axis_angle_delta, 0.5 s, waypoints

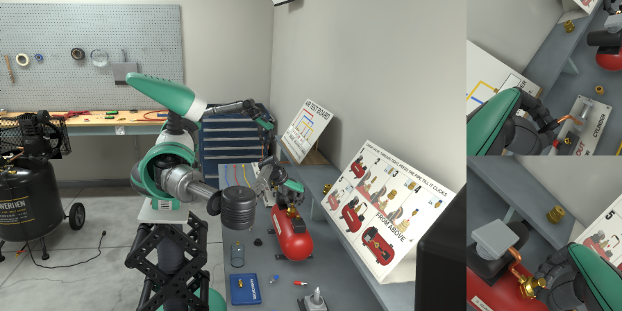R 485 -92 196, 4 1 -100, 98 17 5, 7, tips 15 35 124, 24 57 126, 6 56 125, -10 43 56, -22 42 51. L 443 351 302, 1 0 -100, -87 50 -1, 8, tips 15 -35 124, 23 -58 125, 6 -58 125, -10 -43 56, -22 -42 51. Base. Camera 184 -1119 818, 6 93 -37, 100 -6 0

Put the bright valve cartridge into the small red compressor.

right position: 0.0 0.0 0.0; rotation: -0.23 0.97 -0.10 0.1; gripper: 1.6; thumb: 0.0 -0.5 0.0; index: 0.0 0.7 0.0; middle: 0.0 0.7 0.0; ring: 0.0 0.0 0.0; little: 0.0 0.0 0.0
left position: 0.0 0.0 0.0; gripper: 0.0; thumb: 0.1 -1.3 -0.4; index: -0.1 0.7 -0.3; middle: -0.1 0.6 -0.2; ring: 0.0 0.0 0.0; little: 0.0 0.0 0.0
base: 0.0 0.0 0.0
